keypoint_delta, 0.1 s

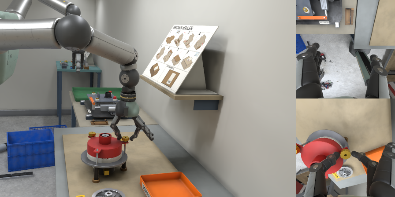R -55 416 1067, 0 100 0, 100 0 -4, 29, tips 0 -25 145, 23 99 132, 0 23 146, -23 101 130. L -376 249 1629, 0 100 0, 24 0 -97, 126, tips 0 76 145, 23 -74 147, 0 -74 147, -23 -74 147. Base. Camera 572, 2 23 97, 100 -8 0

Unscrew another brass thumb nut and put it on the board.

R500500500506500504496499495t500500500i500504496m500500500r500500500 L500500500500500499500499499 B500500500
